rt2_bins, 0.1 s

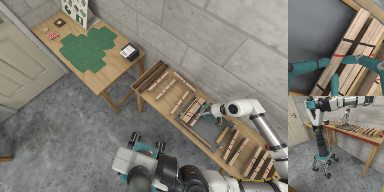R 447 -270 889, 7 28 -96, 41 87 28, 25, tips 0 -18 201, 19 7 200, -18 7 200. Base. Head 20 69. Camera 108 9 1784, 34 13 -93, 34 -94 -1

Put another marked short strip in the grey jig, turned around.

0 128 129 127 127 126 128 240 128 128 128 128 128 128 128 128 128 128 128 128 128 128
